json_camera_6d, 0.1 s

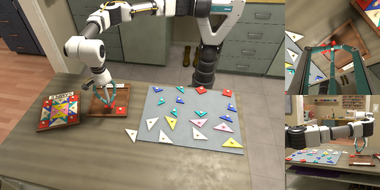R -157 36 923, 7 67 74, -33 -69 65, 7, tips 0 -9 198, 8 5 199, -9 5 199. Base. Camera 758, -7 -67 -73
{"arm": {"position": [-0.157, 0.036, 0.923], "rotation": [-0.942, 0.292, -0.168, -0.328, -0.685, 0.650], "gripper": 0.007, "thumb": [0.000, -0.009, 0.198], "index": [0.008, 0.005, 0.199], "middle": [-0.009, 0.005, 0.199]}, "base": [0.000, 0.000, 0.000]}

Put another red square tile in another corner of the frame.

{"arm": {"position": [-0.215, 0.044, 0.928], "rotation": [-0.929, 0.311, -0.201, -0.365, -0.672, 0.644], "gripper": 0.000, "thumb": [0.000, -0.003, 0.196], "index": [0.000, 0.000, 0.196], "middle": [-0.001, 0.000, 0.195]}, "base": [0.000, 0.000, 0.000]}
